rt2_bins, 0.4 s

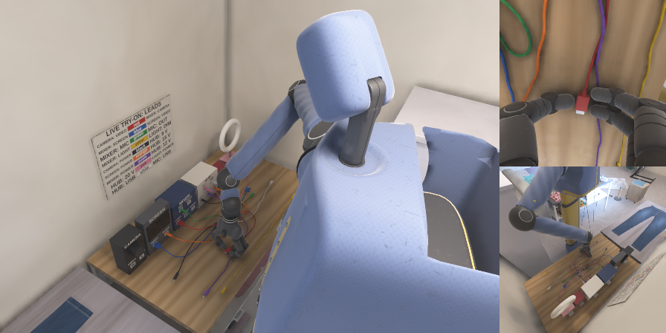R 410 -439 3, 2 3 -100, -97 26 -1, 24, tips 0 -25 158, 15 21 158, -15 23 159. Base. Camera 96 514 1234, 19 -76 -61, -96 -28 4

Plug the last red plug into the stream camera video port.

0 127 127 125 128 128 128 203 128 128 128 128 130 129 128 129 128 128 128 128
